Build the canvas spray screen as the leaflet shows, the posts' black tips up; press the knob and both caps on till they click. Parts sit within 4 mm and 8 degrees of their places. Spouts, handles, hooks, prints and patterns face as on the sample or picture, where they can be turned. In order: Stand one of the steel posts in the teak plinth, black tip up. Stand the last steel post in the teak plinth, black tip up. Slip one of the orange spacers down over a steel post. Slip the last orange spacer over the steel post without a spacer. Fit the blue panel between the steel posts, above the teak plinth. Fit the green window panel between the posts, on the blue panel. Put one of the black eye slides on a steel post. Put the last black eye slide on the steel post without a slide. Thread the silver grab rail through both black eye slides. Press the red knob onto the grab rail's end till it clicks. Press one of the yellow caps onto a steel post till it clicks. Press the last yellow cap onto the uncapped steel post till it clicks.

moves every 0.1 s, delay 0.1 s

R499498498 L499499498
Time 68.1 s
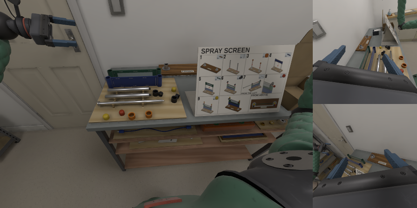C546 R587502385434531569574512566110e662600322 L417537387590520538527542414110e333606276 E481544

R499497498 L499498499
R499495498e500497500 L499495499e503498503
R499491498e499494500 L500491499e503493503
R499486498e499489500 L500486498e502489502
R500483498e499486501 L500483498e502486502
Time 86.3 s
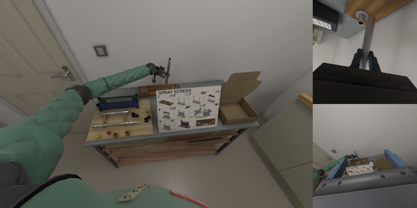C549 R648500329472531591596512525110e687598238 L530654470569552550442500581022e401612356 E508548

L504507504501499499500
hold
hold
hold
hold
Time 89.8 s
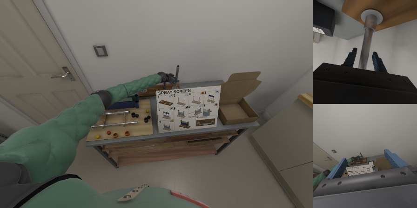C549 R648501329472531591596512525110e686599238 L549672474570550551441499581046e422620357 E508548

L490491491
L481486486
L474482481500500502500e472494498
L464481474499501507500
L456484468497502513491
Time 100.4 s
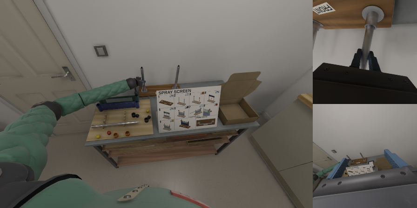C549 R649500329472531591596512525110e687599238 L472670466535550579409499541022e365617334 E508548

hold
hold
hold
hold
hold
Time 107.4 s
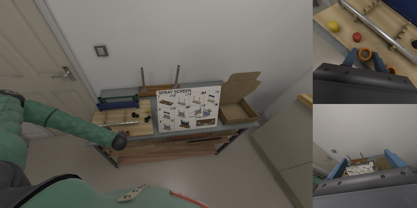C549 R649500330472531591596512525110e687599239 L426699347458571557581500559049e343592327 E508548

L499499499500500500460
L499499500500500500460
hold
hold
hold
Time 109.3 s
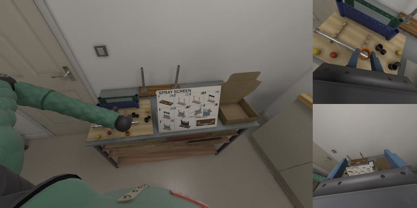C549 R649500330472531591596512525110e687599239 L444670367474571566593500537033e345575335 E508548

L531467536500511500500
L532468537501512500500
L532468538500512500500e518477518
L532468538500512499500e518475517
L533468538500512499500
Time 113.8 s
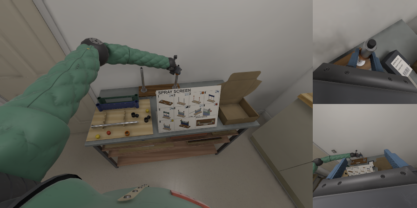C549 R648500329472531591596512525110e686598238 L549655474544571555578500437033e431563374 E508548

L498543498
L498542497
L498537497
L498533498
L499524499
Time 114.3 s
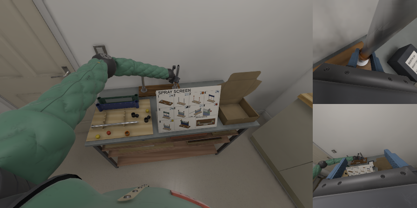C549 R648500329472531591596512525110e686598238 L548679474544571555578500437033e437580372 E508548

L499515499500500500518
L498506499
hold
hold
hold
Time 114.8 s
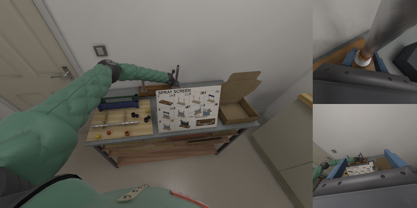C549 R648500329472531591596512525110e686598238 L549685474544571555578500437051e439584371 E508548

hold
hold
L498498497
hold
hold
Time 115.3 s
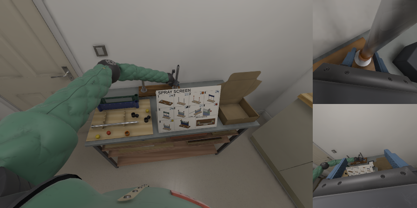C549 R648500329472531591596512525110e686598238 L548685474544571555578500437051e439584371 E508548

hold
L495495494
L491490489
L486484482
L481480476
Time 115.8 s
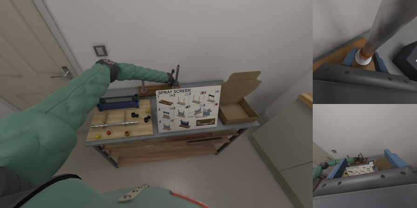C549 R647500329472531591596512525110e686598238 L546683472544571555578500437051e432582372 E508548

L472475471500498500500
L466472468500495500500
L460472468499493500500
L454473469499492500500
L451475472500492500500
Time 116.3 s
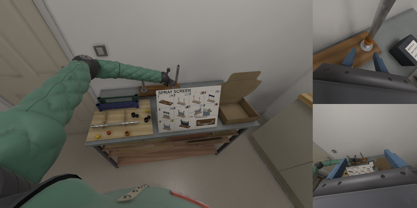C549 R648500329472531591596512525110e687598238 L533671459541571558581501442051e411577370 E508548

L451477473500492500500
L449480473500493500500
L448484472500493500500
L447490470499492500500
L447496468499492500500
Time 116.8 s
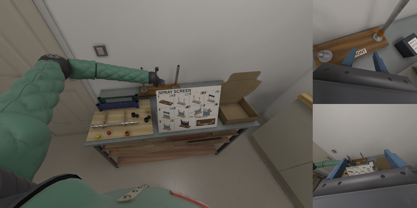C549 R648500329472531591596512525110e687598238 L506660444532571563589501455051e379572359 E508548

L449506468500492500500e464504479
L451516469500492500500e467510478
L456521465500492500500e471515478
L461522460500492500500
L467517454500492500500
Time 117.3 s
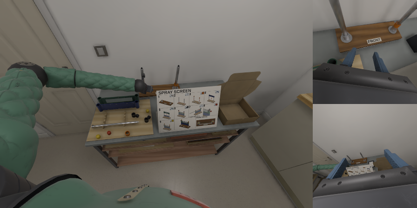C549 R648500329472531591596512525110e687599239 L484665430523571566594500467051e363576349 E508548

L471513450500492500500
L474510445500492500500
L476508444500492500500
L478506445500492500500e483509482
L478506445500492500500e485508483
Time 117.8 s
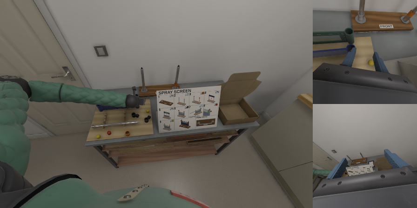C549 R649500330472531591596512525110e687599239 L468673402513571569598500482051e347584335 E508548

L479505444500492500500
L479505442500492500500
L481504443500492500500
L481505444500492500500
L481506442500492500500e492512485
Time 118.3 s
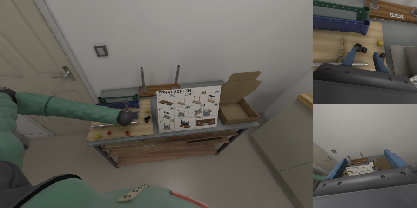C549 R649500330472531591596512525110e687599239 L458675373503571571600500496051e339590324 E508548

L481508444500493500500e493511486
L481512445500492500500
L482516453500493500500
L487518468500495500500
L493517487500497500500
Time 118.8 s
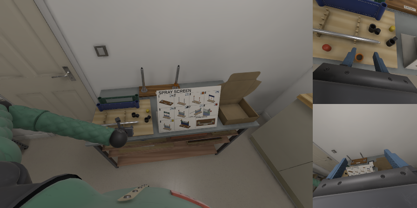C549 R649500330472531591596512525110e687599239 L450680349495571570600500508051e336595317 E508548

L497511498
hold
hold
L499499499
L499500500
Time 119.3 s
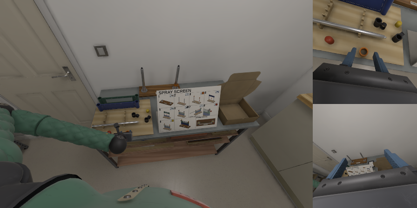C549 R649500330472531591596512525110e687599239 L448686346493571570599500510051e336598316 E508548

L498506502
L498513505
L498522509e508505508
L499526511
L499523509
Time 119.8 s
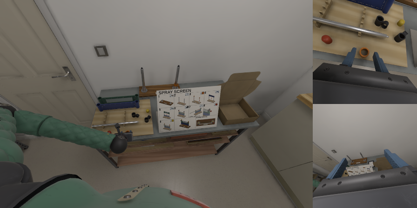C549 R649500330472531591596512525110e687599239 L448692349493571570599500510051e339600318 E508548

L498517506
L498509503
hold
hold
L499499499500500500460
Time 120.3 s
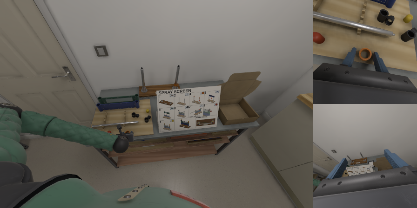C549 R649500330472531591596512525110e687599239 L447699352493571570599500510051e340602318 E508548

L499499499500500500460
L499499499500500500460
L499499499500500500467
hold
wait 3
L499493499
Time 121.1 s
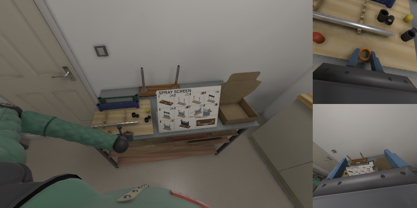C549 R649500330472531591596512525110e687599239 L447699351493571570599500510032e340602318 E508548

L500485501
L501470507
L503459515
L505453525e498476510
L507454533e501475514
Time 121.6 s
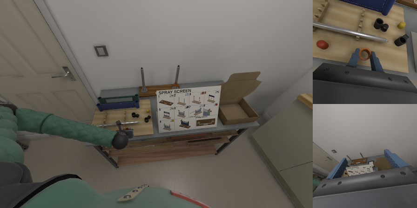C549 R649500330472531591596512525110e687599239 L448688354493571570599500510032e338598318 E508548

L508456538
L509457540
L509458541
L508459541
L508459542
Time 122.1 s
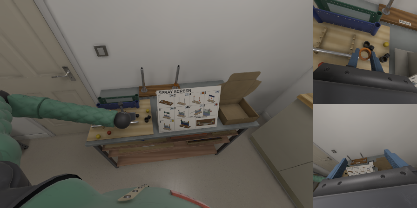C549 R649500330472531591596512525110e687599239 L453666373493571570599500510032e338586324 E508548

L509460541e510479518
L509460542
L509460543
L508462543
L509461543
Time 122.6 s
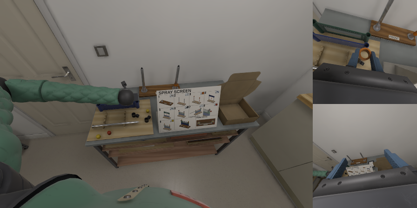C549 R649501330472531591596512525110e687599239 L458647395492571570599500510032e342576331 E508548

L508461542
L508461542e517482519
L509462544e518481520
L510465546
L510471548
